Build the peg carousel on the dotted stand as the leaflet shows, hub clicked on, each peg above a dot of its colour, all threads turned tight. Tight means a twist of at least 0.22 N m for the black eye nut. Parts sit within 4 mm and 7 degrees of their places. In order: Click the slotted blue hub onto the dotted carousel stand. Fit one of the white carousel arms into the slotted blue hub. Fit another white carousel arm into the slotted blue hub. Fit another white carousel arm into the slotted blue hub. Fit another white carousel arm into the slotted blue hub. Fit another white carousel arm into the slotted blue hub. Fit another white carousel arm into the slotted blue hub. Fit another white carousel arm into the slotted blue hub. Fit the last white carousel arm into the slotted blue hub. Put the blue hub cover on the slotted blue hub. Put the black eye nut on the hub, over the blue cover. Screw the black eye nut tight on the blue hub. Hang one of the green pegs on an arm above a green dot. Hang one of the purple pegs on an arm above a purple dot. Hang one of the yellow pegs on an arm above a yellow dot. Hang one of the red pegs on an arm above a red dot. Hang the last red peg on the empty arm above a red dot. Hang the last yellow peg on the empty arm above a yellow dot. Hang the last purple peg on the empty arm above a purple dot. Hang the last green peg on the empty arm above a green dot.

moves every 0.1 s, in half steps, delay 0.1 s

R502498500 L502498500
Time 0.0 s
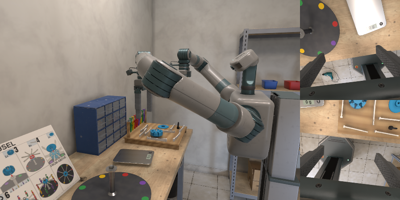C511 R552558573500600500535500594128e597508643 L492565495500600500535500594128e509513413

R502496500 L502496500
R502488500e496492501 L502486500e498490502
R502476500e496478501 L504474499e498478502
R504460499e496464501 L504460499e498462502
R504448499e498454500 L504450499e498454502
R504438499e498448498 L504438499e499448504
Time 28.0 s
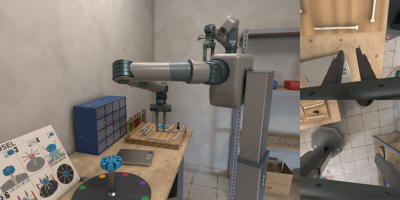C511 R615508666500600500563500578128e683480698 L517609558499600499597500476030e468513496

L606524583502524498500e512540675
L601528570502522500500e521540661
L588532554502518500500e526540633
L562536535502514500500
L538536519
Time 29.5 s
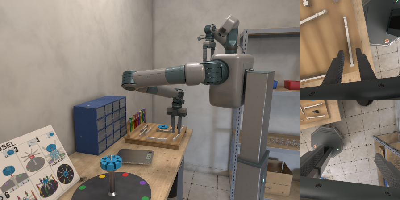C511 R616508666500600500563500578128e683480698 L543621578500600500591500458030e473528539

L500542498
L502532498
L502518498
hold
hold
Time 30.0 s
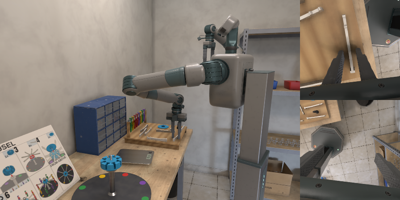C511 R615508666500600500563500578128e683480698 L543630578500600500591500458030e473534539

hold
hold
hold
L499500496
L499500494
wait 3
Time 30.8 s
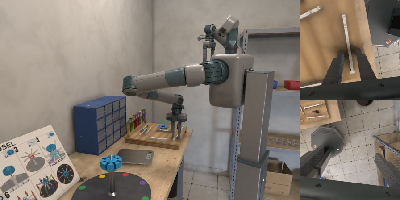C511 R615508666500600500563500578128e683480698 L542630578500600500591500458030e473535538

L500500498500500500470
hold
hold
hold
L499498496
L495484495
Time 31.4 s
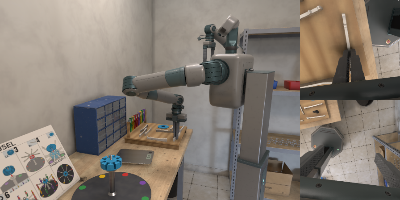C511 R616508666500600500563500578128e683480698 L542630578500600500591500457005e473535538

L490466490
L469452477
L446448462500498500500
L419454442500496500500e472432385
L404460427500494500500e474430356
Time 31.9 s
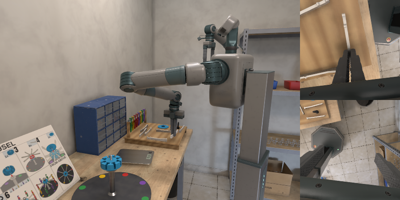C511 R616508667500600499563500578128e683480698 L536623574500600500591500458005e471529532

L400464414
L400466405500494500500
L406466396
L415468390500494500500
L423470385e543488302
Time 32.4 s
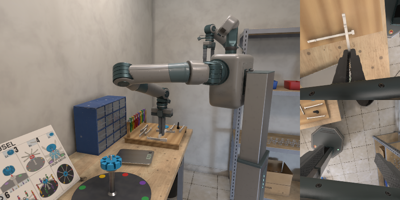C511 R615508666500600500563500578128e683480698 L517616558500600500592500461005e468516497

L428470380498494500500
L429468377498494500500
L431468377
L433468377498494502500
L434468378
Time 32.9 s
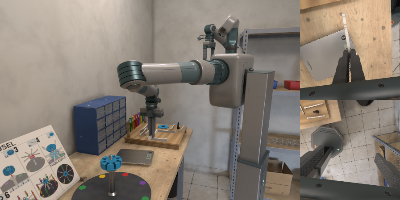C511 R615508666500600500563500578128e683480698 L500609531501600500594499465005e481514456

L434468378498494502500
L434470378
L433470377500494500500
L433468377e608532414
L431468377498494500500e596536430
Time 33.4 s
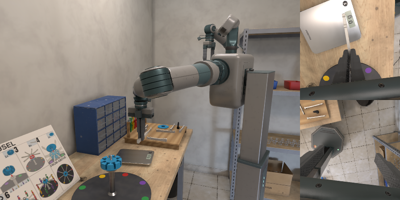C511 R615508666500600500563500578128e683480698 L486603506500600501595500468005e505518427

L434468378e585534445
L434468378498494500500e570526460
L436468382e559520468
L437472388498494502500e546514477
L444476401e535512483
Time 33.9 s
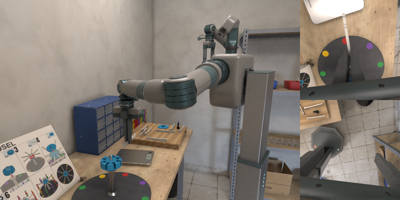C511 R615508666500600500563500578128e683480698 L473597483501600501596499471005e524524415

L455490417496496503500e519508492
L465506436
L477518458
L487524476
L496518489
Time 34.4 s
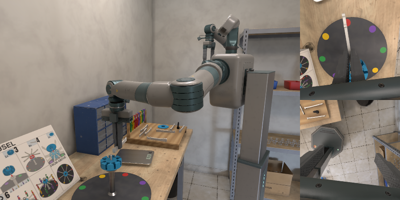C511 R615508666500600500563500578128e683480698 L463597466500600500596500474005e529526412

hold
L502502500
hold
hold
L502498500
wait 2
L504496501
hold
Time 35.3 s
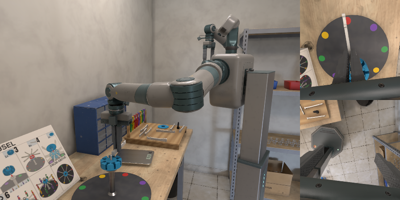C511 R615508666500600500563500578128e683480698 L463599465500600500596500474005e529526412

hold
hold
hold
L504502501
L506504501502498500500
L506508501
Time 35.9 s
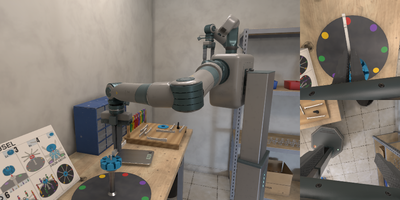C511 R615508666500600500563500578128e683480698 L463599465500600500596500474005e529526412

L504510501
L502512502
L502512502
L502512500
L504512499
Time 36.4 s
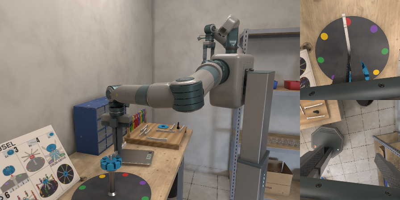C511 R615508666500600500563500578128e683480698 L463601466500600500597500475005e529526412

L504512499
L504512499
L504512499
L504512499
L502510500
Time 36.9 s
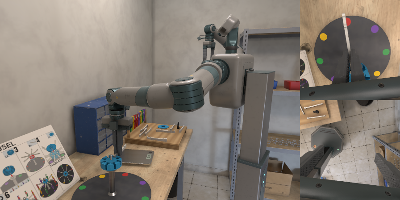C511 R615508666500600500563500578128e683480698 L463604466500600500597500474005e529526412

hold
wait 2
L504498499500500500500
hold
L504498499500500500525
hold
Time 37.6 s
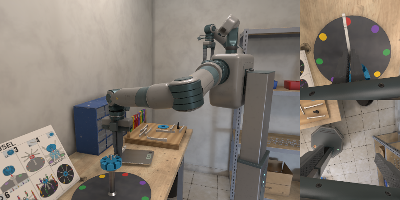C511 R615508666500600500563500578128e683480698 L463605466500600500597500474005e529525412

hold
L502498502
L502492502
L503474506e502508500
L507460515500504500500
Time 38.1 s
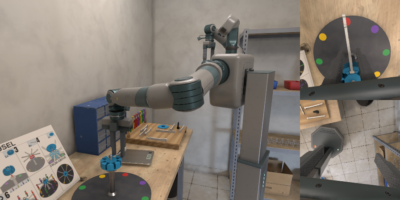C511 R615508666500600500563500578128e683480698 L464605466500600500597500474030e529525412

L513454534500510500500
L523462557500518500500
L534476589500526500500
L542490612500532500500
L547500627500538500500e428476538
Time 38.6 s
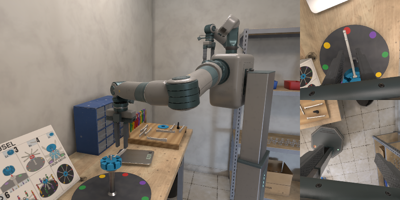C511 R615508666500600500563500578128e683480698 L466598474500600500594500466030e526525414

L550506631500538500500e420478548
L550510631500538500500
L548512631502538500500
L550514631502540498500
L550516633502540498500
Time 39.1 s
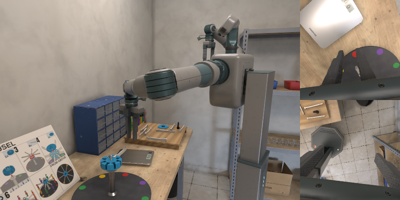C511 R615508666500600500563500578128e683480698 L476600504499600499580500440030e509519424

L550516633502540500500
L550516633502538500500e396468624
L550516631502538500500e400470636
L552514630502538500500e407474649
L554514630502538500500e416478653
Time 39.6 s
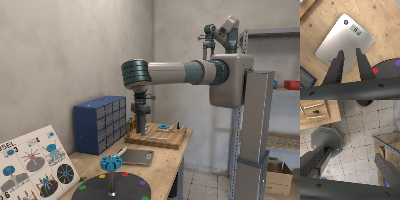C511 R615508666500600500563500578128e683480698 L486604531500600499560500420030e487512448

L556514630502538500500
L557516627502538500500
L559516627502540500500
L561516625502540500500
L561514627502538500500e472500669
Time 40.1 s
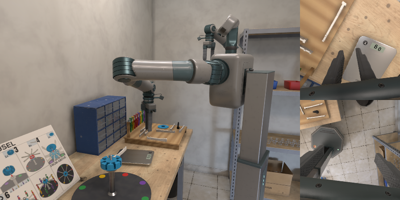C511 R615508666500600500563500578128e683480698 L497607558499600499536500407030e471509481

L561516625502538498500
L561514627502538500500
L561514625502538500500
L561514625502538500500
L561516625502538500500
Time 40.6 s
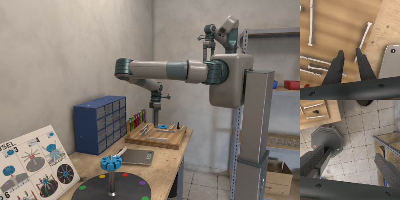C511 R615508666500600500563500578128e683480698 L509610582500600499511499401030e468510516

L558518621502538500500e530512643
L554522610502534500500e533514626
L544526591502528500500e533518606
Re494502501 L530534561502520500500e526530570
L517532535502512500500
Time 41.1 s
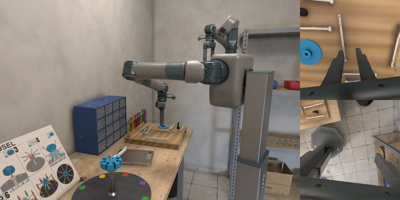C511 R616508667500600500563500578128e683480698 L521616609500600499484499401030e473513545

L509522513
L503510504
hold
hold
hold
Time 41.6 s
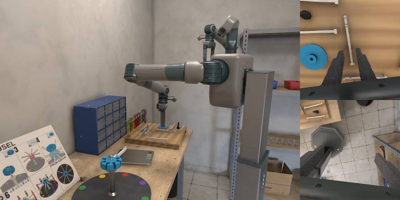C511 R615508666500600500563500578128e683480698 L522619612500600500480500402030e475517550

L502516498
L499532496
L499546496
L499548496
L502540498
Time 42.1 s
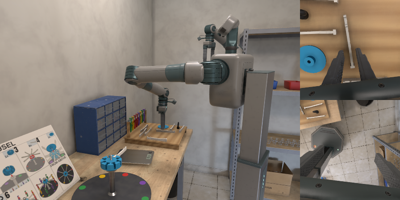C511 R615508666500600500563500578128e683480698 L522625612500600500480500402030e476520550

L502530498
hold
hold
hold
hold
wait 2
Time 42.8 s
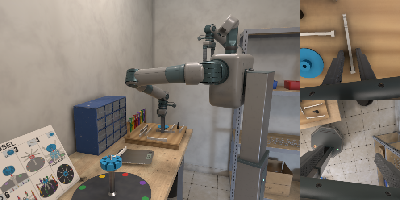C511 R615508666500600500563500578128e683480698 L522630612500600500480500402030e476525551

L499500494
hold
hold
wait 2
L502498498500500500470
hold
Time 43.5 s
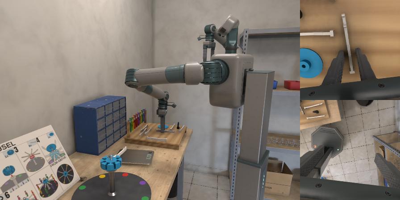C511 R615508666500600500563500578128e683480698 L522630612500600500480500402030e476525550

hold
hold
L499488494
L496470489
L488456470500496500500
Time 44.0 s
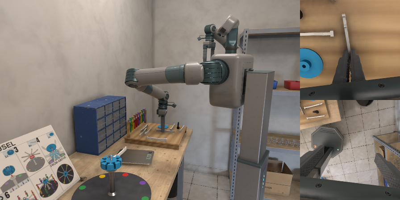C511 R615508666500600500563500578128e683480698 L522629611500600500480500402005e476525550

L477452445500492500500
L464456417500488500500e470460418
L451462395500486500500
L446468380500484500500
L442470371498482500500
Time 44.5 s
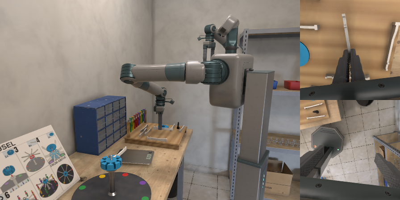C511 R615508666500600500563500578128e683480698 L515620598500600501487501401005e471517537

L442470371498482500500
L442470371498482500500
L444472370500482500500
L442470371500482500500e512476341
L443470373500482500500e522478341
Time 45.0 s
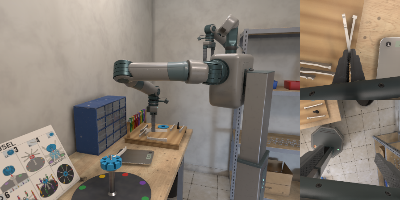C511 R615508666500600500563500578128e683480698 L503615571500600501500501400005e467513505

L443470373498482500500e532482339
L445470372498482500500e542486341
L448472370498484500500e555498341
L452472369498484500500e567512334
L458472366498482500500e580522338
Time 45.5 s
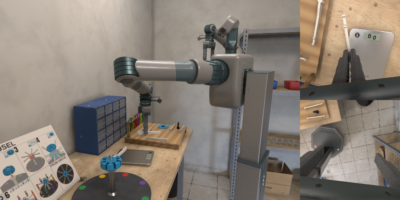C511 R615508666500600500563500578128e683480698 L492609547500600501512501401005e475509470

L463470364498482500500
L469470363498482500500
L475470362498482500500
L477470362498482500500
L479470361498482500500
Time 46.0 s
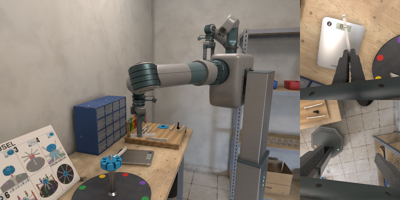C511 R615508666500600500563500578128e683480698 L484603519500600501524501403005e494514437

L479472361498482500500e622542403
L479472361498482500500e620542415
L479474361500482500500e617542430
L481476363498482500500e609536442
L479478363498482500500e599534454
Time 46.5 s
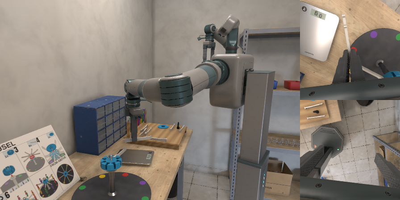C511 R615508666500600500563500578128e683480698 L479597488500600501538501407005e521523416

L481480369498484500500
L481482381498484500500
L486494399498488500500
L489508421498490500500e542510486
L493520444498492500500
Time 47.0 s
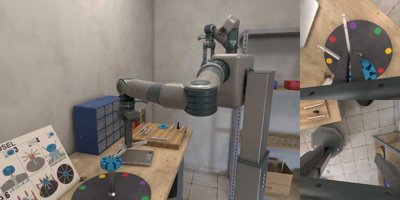C511 R615508666500600500563500578128e683480698 L475594465500600501547501412005e539528408

L496526468
L499522484
hold
L502504498
hold
